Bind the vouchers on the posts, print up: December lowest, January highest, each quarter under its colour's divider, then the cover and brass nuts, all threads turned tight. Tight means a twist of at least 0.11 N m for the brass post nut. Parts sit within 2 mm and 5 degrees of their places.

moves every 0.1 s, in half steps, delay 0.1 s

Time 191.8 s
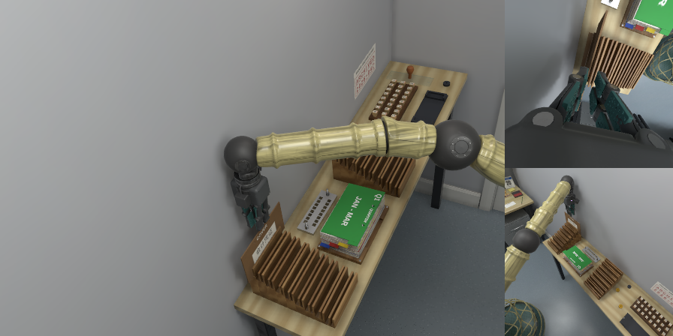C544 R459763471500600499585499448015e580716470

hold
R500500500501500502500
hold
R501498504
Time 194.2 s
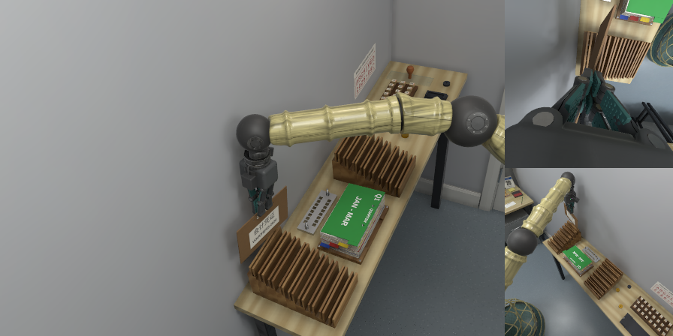C544 R466752473489599487576500435002e589705476

R565500517457550525500e631418593
R568514518453552526500e637444606
R569522524452552528500e640464609
R569528522452554528500
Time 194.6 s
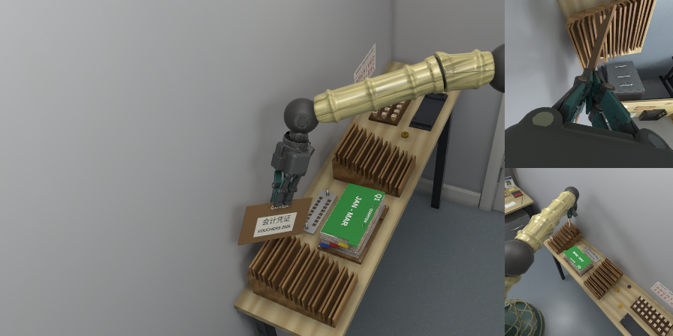C544 R479753477462586466548487413002e616687495

R570530519452554528500
R568532518452552528500
R568536520452552528500
R569540522453554526500
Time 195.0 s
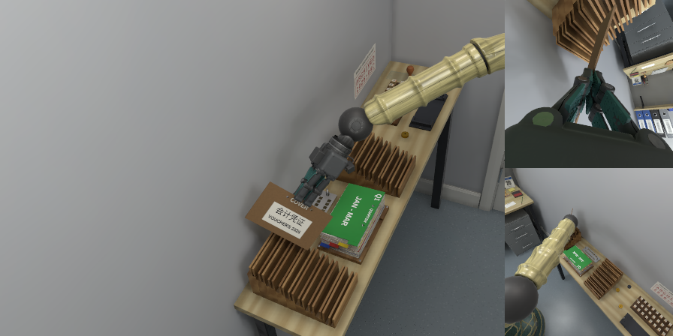C544 R493759481431561461517462409002e644686516

R568542520453552526500
R568542520454552528500
R567544522454552528500e563602590
R567544522454552530500
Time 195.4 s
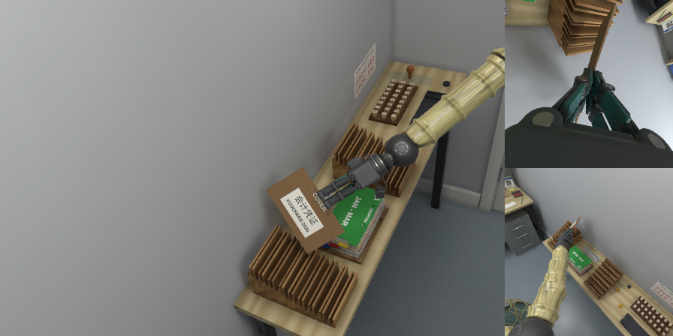C544 R508768487408533478493433426002e663698535

R566546520454552530500
R567550522454554530500
R567554522456554529500
R567564522456554529500
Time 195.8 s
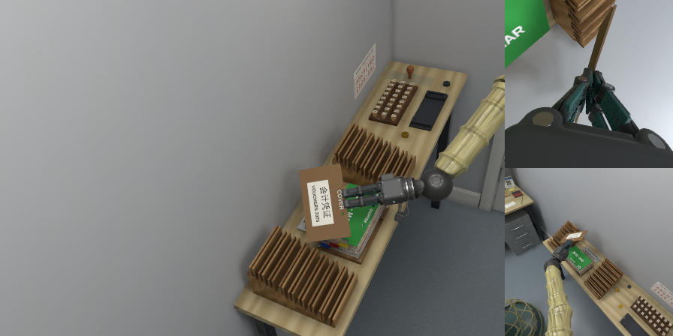C544 R523778492401511510486410459002e670723551

R564574521454552530500
R556586519460546526500
R544594514470538519500
R527580507481526514500
